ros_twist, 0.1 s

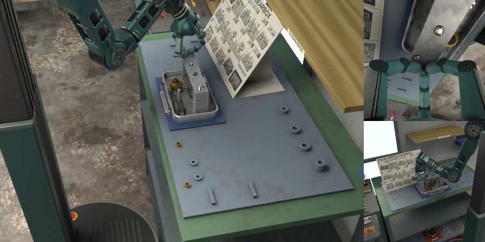R 422 218 993, 0 0 -100, -100 9 0, 10, tips 0 -15 136, 11 6 136, -11 6 136. Base. Camera 151 -1169 1941, 14 73 -66, 98 -19 -1

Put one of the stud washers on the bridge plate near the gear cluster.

twist: {linear: {x: 0.000, y: 0.000, z: 0.000}, angular: {x: 0.00, y: 0.00, z: 0.00}}
gripper: {position: 0.000}
thumb: {thumb_x: 0.000, thumb_y: -0.011, thumb_z: 0.007}
index: {index_x: 0.010, index_y: 0.005, index_z: 0.014}
middle: {middle_x: -0.010, middle_y: 0.005, middle_z: 0.014}
cmd_vel: {linear: {x: 0.000, y: 0.000}, angular: {z: 0.00}}
